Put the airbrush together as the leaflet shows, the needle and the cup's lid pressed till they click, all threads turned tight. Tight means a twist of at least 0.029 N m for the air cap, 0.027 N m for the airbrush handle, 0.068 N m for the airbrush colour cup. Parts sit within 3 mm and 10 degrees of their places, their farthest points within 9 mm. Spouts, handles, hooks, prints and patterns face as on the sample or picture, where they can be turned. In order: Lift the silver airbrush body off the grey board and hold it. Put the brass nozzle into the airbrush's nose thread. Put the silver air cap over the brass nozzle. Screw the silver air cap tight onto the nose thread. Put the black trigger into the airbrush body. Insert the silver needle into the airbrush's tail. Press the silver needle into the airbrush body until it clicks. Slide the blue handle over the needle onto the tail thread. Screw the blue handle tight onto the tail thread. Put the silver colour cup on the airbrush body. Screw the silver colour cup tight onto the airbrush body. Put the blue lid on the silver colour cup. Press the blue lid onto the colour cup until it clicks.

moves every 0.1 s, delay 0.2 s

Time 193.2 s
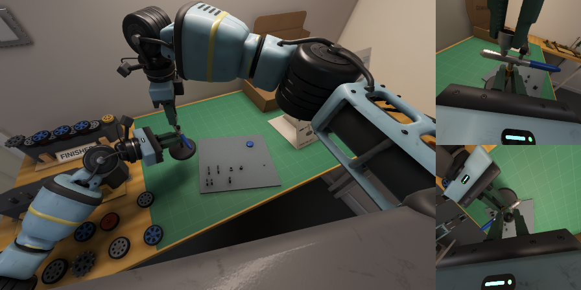C550 R470582341500600499488501599033e542536313 L477596339581521554556499417014e398604242 E489550

hold
R500495499
R501491500
R506487501501497500500
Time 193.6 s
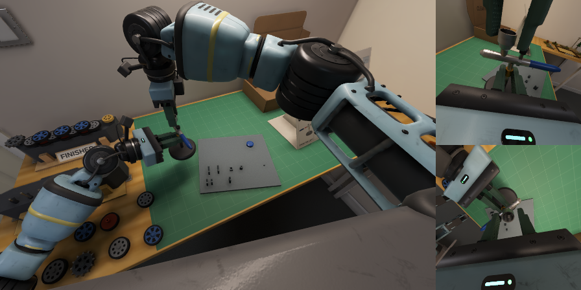C550 R470581341500600499488501599039e542535313 L477596339581521555556499417014e398604242 E489550

R514486503502492500507
R527494506503485500500 L501498499500501500500
R538505509504478500500
R544515510504474500500
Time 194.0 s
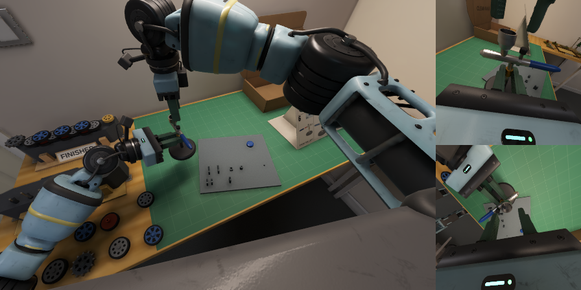C550 R477577342500600502475498597046e549533314 L477596339581521554555499417014e398604243 E489550

R547520511505472499500 L500498500
R546524510505472498500
R546527510505472497500
R545529510505472497500e544511496
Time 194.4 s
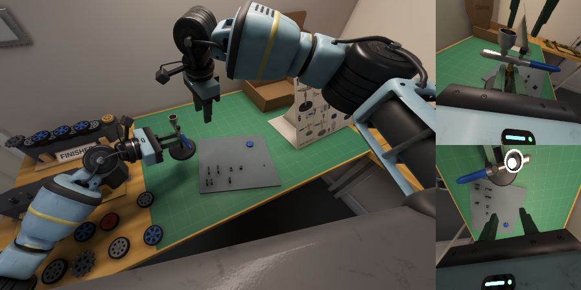C550 R496585347499600509439492578046e570538317 L477596339582521554555499417014e398604243 E489550

R544529510505472497500e543510493
R542531510505472496500
R541532510506472496500
R540535509506472495500
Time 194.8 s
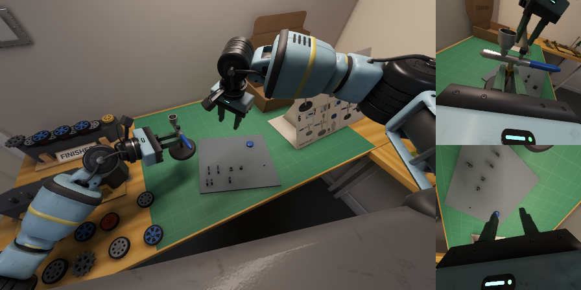C550 R513596352498599516414490550046e585542315 L477596339582521554555499417014e398604243 E489550

R537536509506472495500
R531537509505474495500
R524535507505478495500
R515528505504485496500
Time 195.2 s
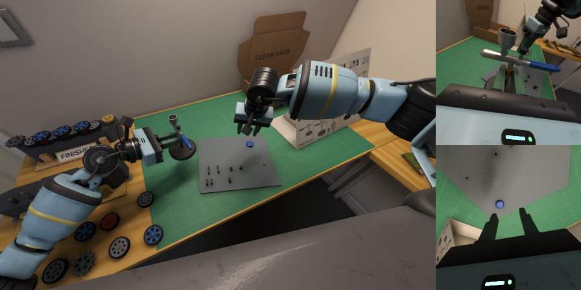C550 R531614356497597524400495504046e602550309 L477596339582521554555499417014e398604243 E489550

R507518504502491497500e502503499
R502510502
R500504501
hold
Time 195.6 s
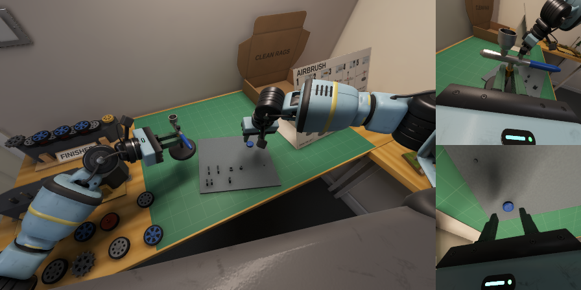C550 R536623358497596527401500488046e605552307 L477596339582521554555499417014e398604243 E489550

hold
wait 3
R500502500
R500504501
R500508502
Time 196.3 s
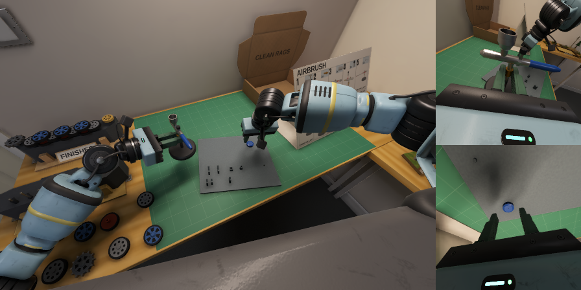C550 R536624358497596527401500488046e604553308 L477596339582521554555499417014e398604243 E489550

R500510503
R500512503
R500512504
R500512504
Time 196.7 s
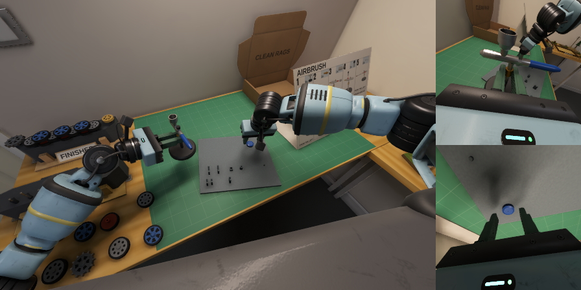C550 R535628360497596527401500488046e603555308 L477596339582521554555499417014e398604243 E489550

R500510503
R500508501
R500505500
R500502500
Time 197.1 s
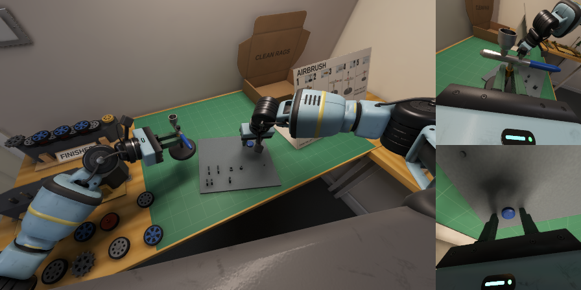C550 R535633361497596527401500488046e601557308 L477596339582521554555499417014e398604243 E489550

hold
R500500500501500500460
R500500500501500500460
R501500500500500500463
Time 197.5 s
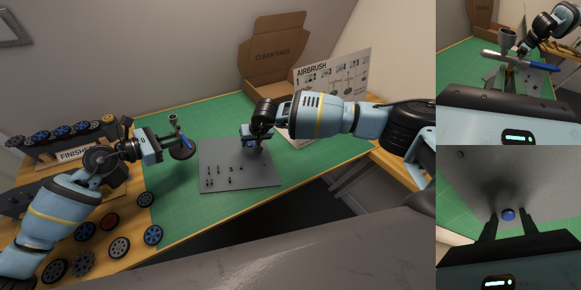C550 R535633361497596527401500488044e601557308 L477596339582521554555499417014e398604243 E489550

hold
hold
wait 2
L500498500e491491502
Le484484505
